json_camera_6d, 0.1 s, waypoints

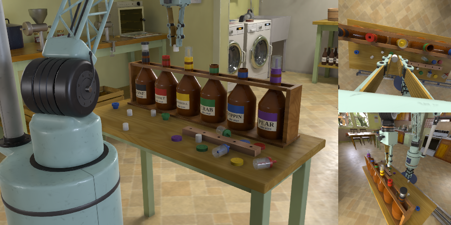R 31 -329 1661, 2 95 32, 74 20 -64, 23. Camera 586, -3 -95 -32
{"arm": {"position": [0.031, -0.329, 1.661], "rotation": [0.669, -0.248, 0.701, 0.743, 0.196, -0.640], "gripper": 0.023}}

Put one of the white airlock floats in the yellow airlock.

{"arm": {"position": [0.064, -0.359, 1.672], "rotation": [0.695, -0.243, 0.676, 0.718, 0.200, -0.667], "gripper": 0.022}}
